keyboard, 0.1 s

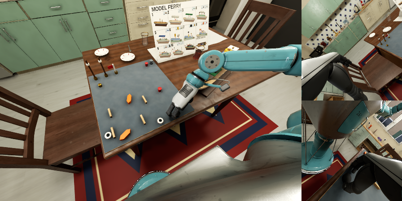R 117 404 230, 0 100 0, -80 0 -60, 42, tips 15 19 124, 24 75 125, 6 76 126. L -464 39 15, 0 100 0, 43 0 -90, 96, tips 15 12 123, 21 -106 124, 4 -106 125. Base. Head -26 54. Camera 439, 0 81 58, 100 0 0

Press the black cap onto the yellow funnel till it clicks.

R> f3 x7 thumb 0 3 0 index 0 -2 0 middle 0 -2 0
